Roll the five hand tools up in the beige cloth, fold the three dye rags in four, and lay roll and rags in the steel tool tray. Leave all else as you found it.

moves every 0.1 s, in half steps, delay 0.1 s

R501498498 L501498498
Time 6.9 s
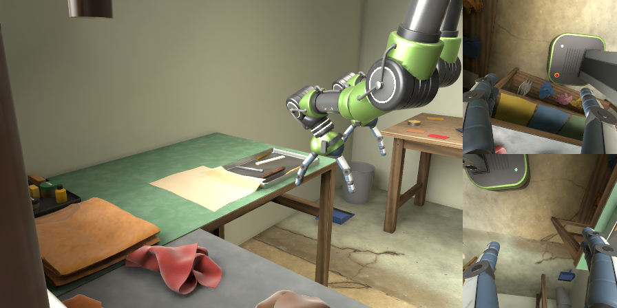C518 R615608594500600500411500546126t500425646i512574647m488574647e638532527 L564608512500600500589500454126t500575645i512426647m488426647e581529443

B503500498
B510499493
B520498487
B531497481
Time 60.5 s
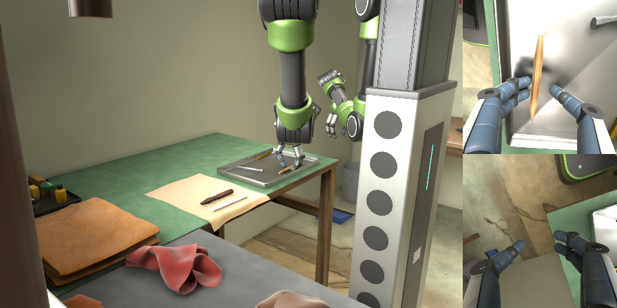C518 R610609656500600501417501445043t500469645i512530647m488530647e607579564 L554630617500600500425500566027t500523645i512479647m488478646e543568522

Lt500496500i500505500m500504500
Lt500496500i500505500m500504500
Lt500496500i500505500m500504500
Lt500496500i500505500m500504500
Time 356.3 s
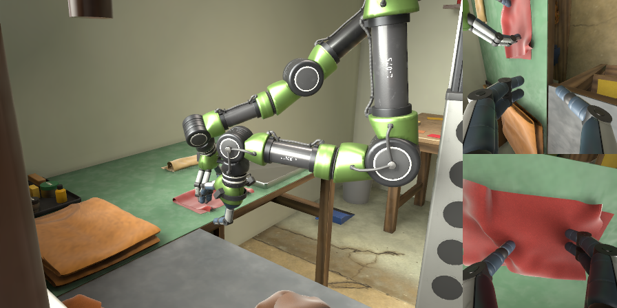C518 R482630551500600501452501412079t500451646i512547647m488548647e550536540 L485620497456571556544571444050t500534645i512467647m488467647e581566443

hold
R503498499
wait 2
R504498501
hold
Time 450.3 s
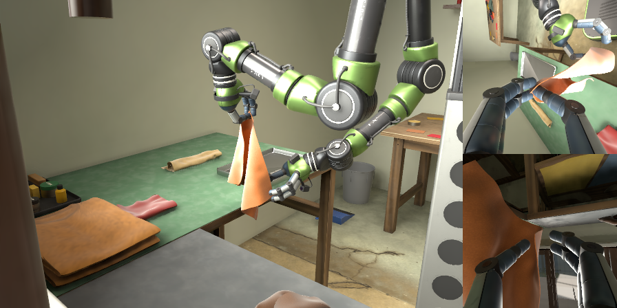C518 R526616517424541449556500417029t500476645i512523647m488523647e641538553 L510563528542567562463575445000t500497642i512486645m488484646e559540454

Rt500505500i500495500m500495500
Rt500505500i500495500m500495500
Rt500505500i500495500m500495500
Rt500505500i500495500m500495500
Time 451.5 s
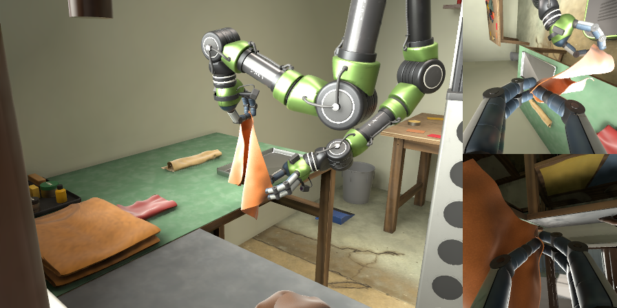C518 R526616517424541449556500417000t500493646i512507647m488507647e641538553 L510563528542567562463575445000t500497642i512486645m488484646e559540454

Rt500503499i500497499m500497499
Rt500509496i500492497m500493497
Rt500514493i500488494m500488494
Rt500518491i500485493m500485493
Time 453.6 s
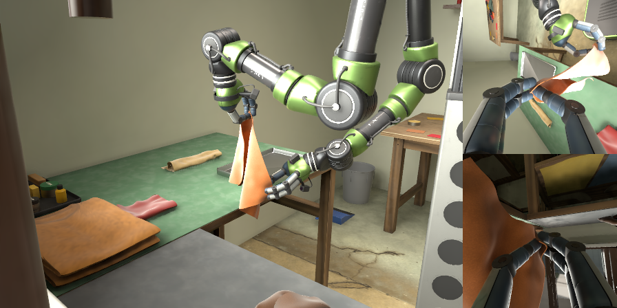C518 R526616517424541449556500417000t500495646i512505647m488505647e641538553 L510563528542567562463575445000t500497642i512486645m488484646e559540454

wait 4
R503496502504502498500 L499500494500496500500
R507492507509502497500 L495500489499492502500
R514486515519506494500 L489502480499484502500
R520484524528508490500 L483504471499476502500
R527480528535510488500 L478506465499470502500
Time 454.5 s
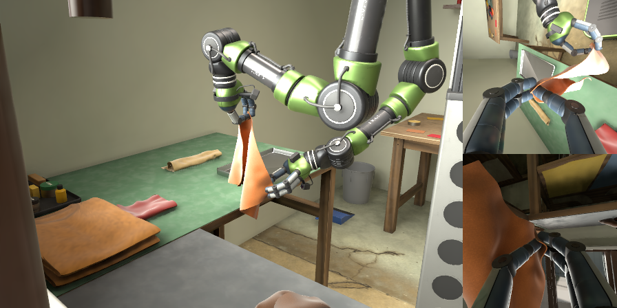C518 R526615518424544452555503416000t500495646i512505647m488505647e642538554 L509563526539567563465574443000t500497642i512486645m488484646e560540454

R527478531539510486500 L476508461497466501500
R529474532542510485500 L477510460497466501500
R525470531542510485500 L477512460497466501500
R523468530542510485500 L480516462497466501500
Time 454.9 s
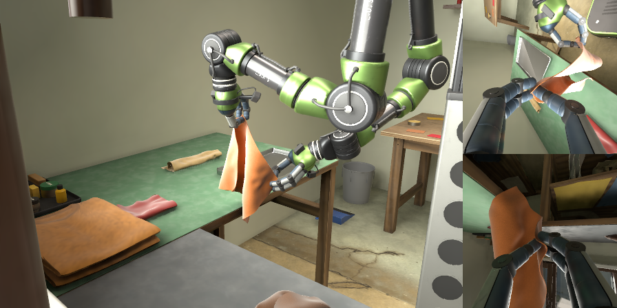C518 R530611523426558467550517415000t500495646i512505647m488505647e647536558 L505564521527568568475574437000t500497642i512486645m488484646e563541451

R520466531542512485500 L482518463497466501500
R520466531543512486500 L483520464497466501500
R518464530543512486500 L483522464499464502500
R513462526542510485500 L488524465499466502500
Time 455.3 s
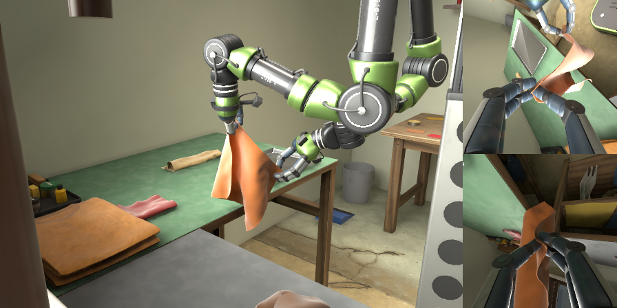C518 R534606529430570487547533418000t500495646i512505647m488505647e647535562 L501567515514569571488573432000t500497642i512486645m488484646e568541448

R510458524541510487500 L491528467499466502500
R509456523539510486500 L493528468497466501500
R509456523541512487500 L493530471497466501500
R507456522541512487500 L495530472498466499500
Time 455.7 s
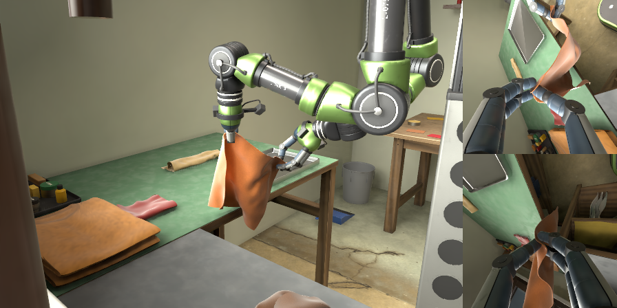C518 R536600534436576508546547425000t500495646i512505647m488505647e645535564 L498572509499569572501572431000t500497642i512486645m488484646e574540445

R504454519541512487500 L498532474500466500500
R502454518539510486500 L500534476497468501500
R500454517539510486500 L503534478497468501500
R497454515538510487500 L504534481497468501500
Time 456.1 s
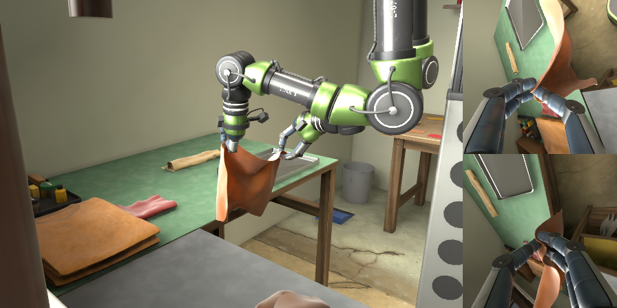C518 R537593538443577530546560434000t500495646i512505647m488505647e641537563 L497577505486570570515571432000t500497642i512486645m488484646e580539443

R496456512534510489500 L505532482499470502500
R498466511527508492500 L505526486500476500500
R500476507521506495500 L502518489500484500500
R499486504
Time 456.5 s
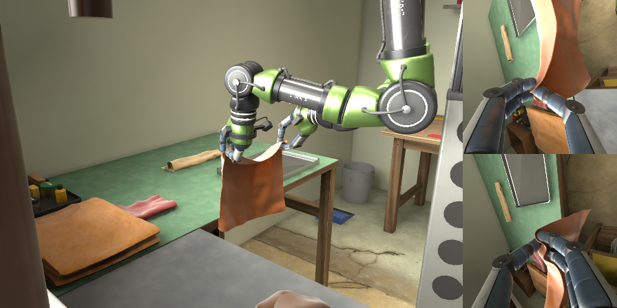C518 R537586541450573547547568445000t500495646i512505647m488505647e637538560 L497583502474571566526571434000t500497642i512486645m488484646e585538440

R499494502507502497500
R502498501 L501500498
hold
hold
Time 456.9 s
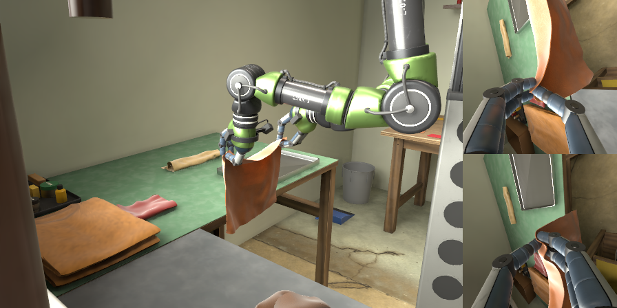C518 R536584542452571552548571448000t500495646i512505647m488505647e635538558 L497584501472571565528571435000t500497642i512486645m488484646e586538440

hold
hold
hold
hold
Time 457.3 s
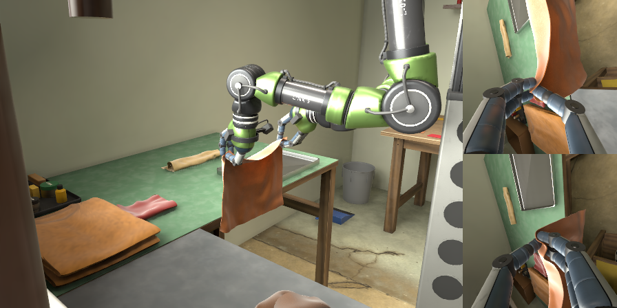C518 R537584542453571552548571448000t500495646i512505647m488505647e635538558 L497584501472571565528571435000t500497642i512486645m488484646e586538440

hold
hold
hold
hold
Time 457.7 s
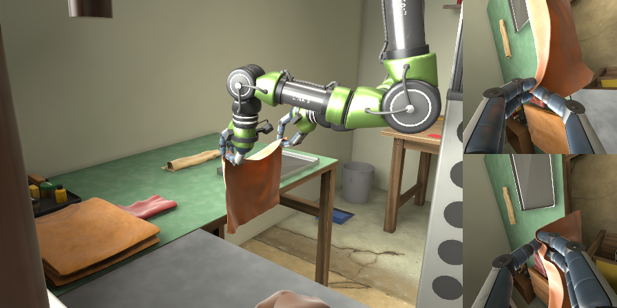C518 R537584542453571552548571448000t500495646i512505647m488505647e635538559 L497584501472571565528571435000t500497642i512486645m488484646e586538440

hold
hold
hold
hold
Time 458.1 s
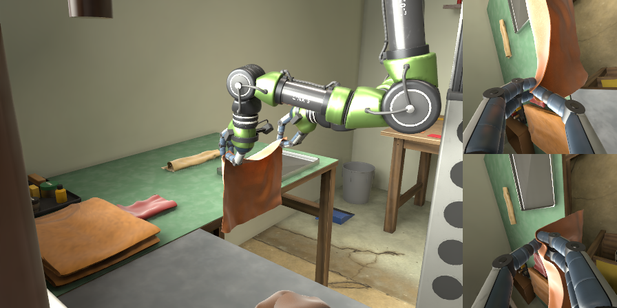C518 R537584542453571552548571448000t500495646i512505647m488505647e635538559 L497584501472571565528571435000t500497642i512486645m488484646e586538440

hold
hold
hold
hold
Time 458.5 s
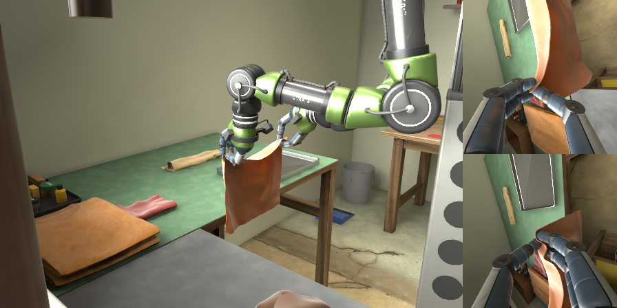C518 R537584542453571552548571448000t500495646i512505647m488505647e635538559 L497584501472571565528571435000t500497642i512486645m488484646e586538440

hold
hold
hold
hold
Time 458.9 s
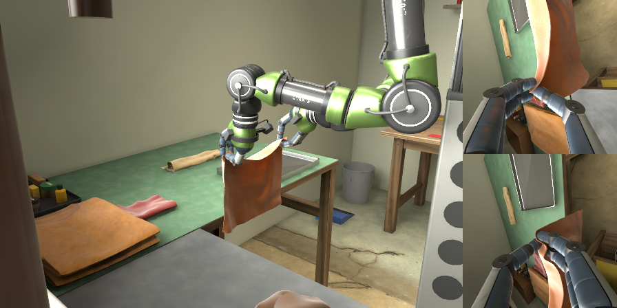C518 R537584542453571552548571448000t500495646i512505647m488505647e635538559 L497584501472571565528571435000t500497642i512486645m488484646e586538440

R500506500 L502506501
R502514501 L500514500
R502530501 L500530500
R502542504499498502500 L500542500
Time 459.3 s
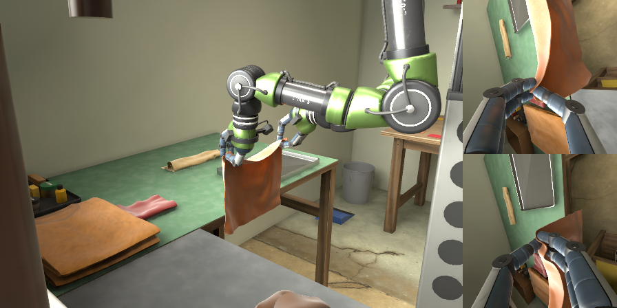C518 R536585542453571552548571448000t500495646i512505647m488505647e635539558 L497585501472571565528571435000t500497642i512486645m488484646e586538440

R502552504 L499552502
R503558507 L497558501
R499558509 L494558505500498500500
R494558513 L490558508
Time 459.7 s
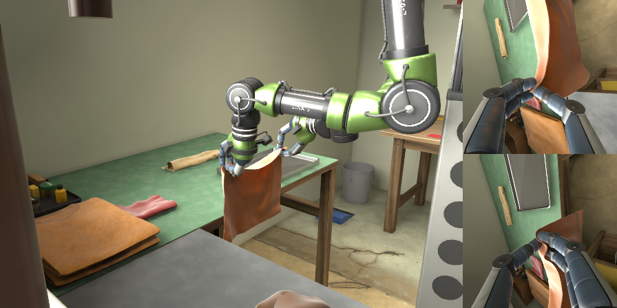C518 R537593543452571552548571448000t500495646i512505647m488505647e634539558 L497593502472571565528571435000t500497642i512486645m488484646e585538440

R486554517 L484554516
R481552524 L479552520
R476550525 L474548523
R474548528 L472546527
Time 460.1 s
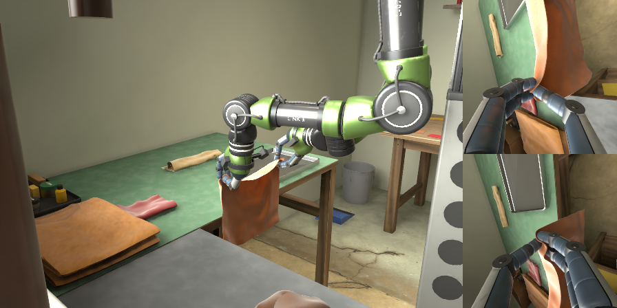C518 R535602545452571552548571448000t500495646i512505647m488505647e632539555 L494602504471571565529571435000t500497642i512486645m488484646e582539441

R471544528 L471544528
R471542531 L470542530
R467534533 L467534533
R465526537 L463526536
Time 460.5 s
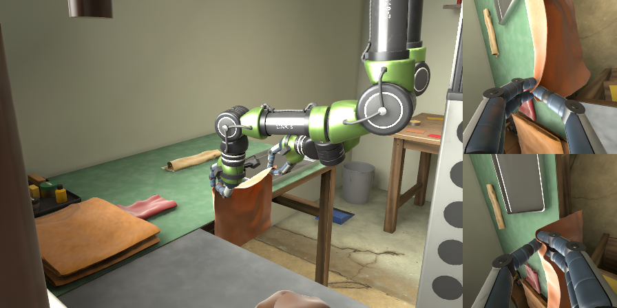C518 R530610550452571552548571448000t500495646i512505647m488505647e629540551 L489610508471571565529571435000t500497642i512486645m488484646e575540444

R460516538 L461516539
R460512540 L459510542
R457508541 L458508544
R458506544 L456506543
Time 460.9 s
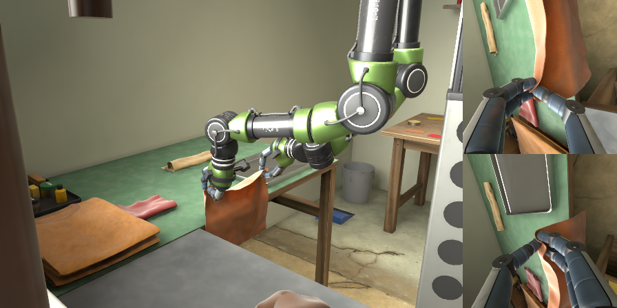C518 R523614557452571552548571448000t500495646i512505647m488505647e625540548 L483614515471571565529571435000t500497642i512486645m488484646e566541449

R456504543 L456504543
R456504543 L456504543
R456504543 L456502543
R457502545 L456502543
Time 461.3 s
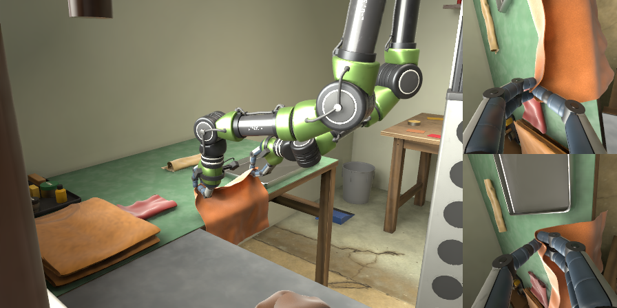C518 R516615564452571551548570448000t500495646i512505647m488505647e621541546 L475615522471571565529571435000t500497642i512486645m488484646e557540454

R457500545 L456500543
R457496545 L456496543
R458496544 L455494544
R456492543 L455492544
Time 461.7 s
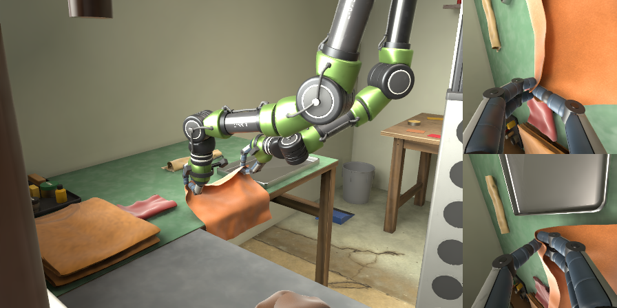C518 R508616571452571551548570448000t500495646i512505647m488505647e615540544 L468616529471571565529571435000t500497642i512486645m488484646e548538460

R456494543 L456492543
R456492543 L456492543
R459494542 L459492542
R461492539 L460492540
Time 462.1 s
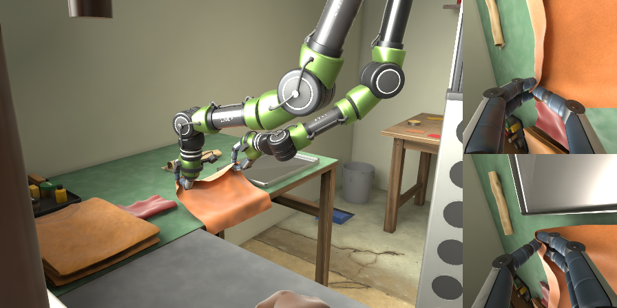C518 R501615579452571551548570448000t500495646i512505647m488505647e608540545 L460615537471571565529571435000t500497642i512486645m488484646e539535467

R468494532 L468494532
R478494521 L478494521
R489496512 L489496512
R497496505
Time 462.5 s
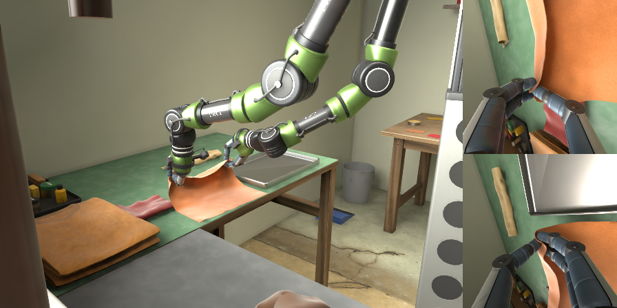C518 R495614584452571551548571448000t500495646i512505647m488505647e602539546 L454614543471571565529571435000t500497642i512486645m488484646e532531472

hold
hold
hold
hold
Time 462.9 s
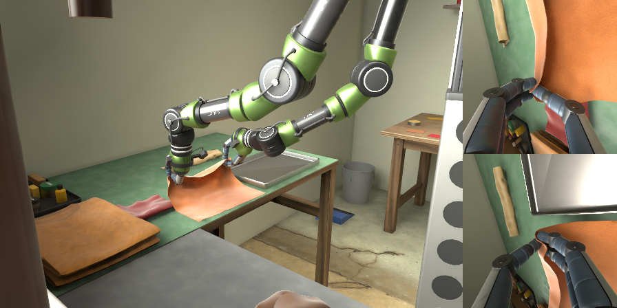C518 R494614585452571552548571448000t500495646i512505647m488505647e601539546 L453614544471571565529571435000t500497642i512486645m488484646e531530473

R505498496 L503498495
R510496492 L508496491500502500500
R516494487 L514494483
R522492481 L518490478500504500500
R526490477 L521490473500506500500
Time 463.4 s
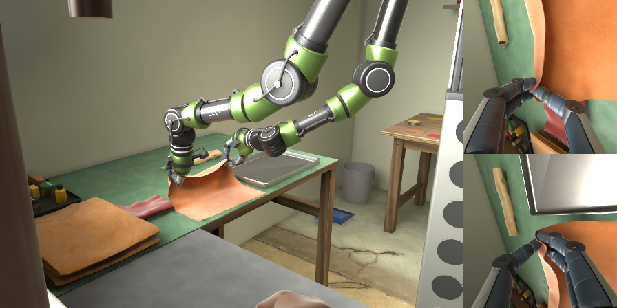C518 R495613584452571552548571448000t500495646i512505647m488505647e603539545 L454613542472571565528571435000t500497642i512486645m488484646e532531472

R528490473503502499500 L523492470
R529496472 L523494467502506501500
R529498472 L523498467502506501500
R531504473 L523502467
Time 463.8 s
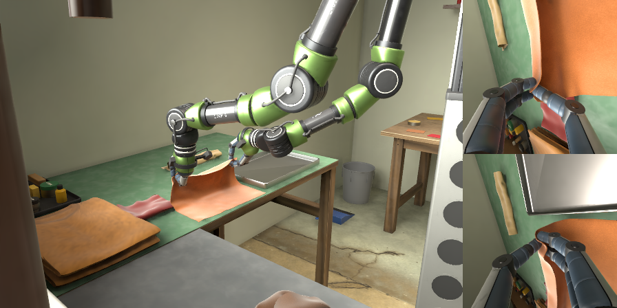C518 R500612580452570553548571448000t500495646i512505647m488505647e608540545 L458612537474571566526571434000t500497642i512486645m488484646e537534468

R531506473 L524506468500506500500
R531508473500502500500 L527508468
R531510473 L524508468499506502500
R530512474 L524512468
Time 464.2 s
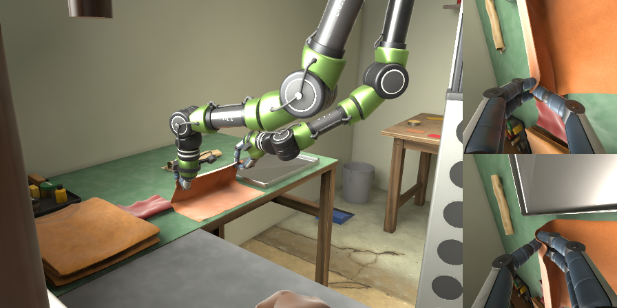C518 R505614575453570553547571448000t500495646i512505647m488505647e612540544 L462613532476571567524571434000t500497642i512486645m488484646e541536464

R528512473 L523512470500506500500
R530516474 L525516471
R530518474 L524516473500504500500
R529520476500502500500 L524518473500504500500
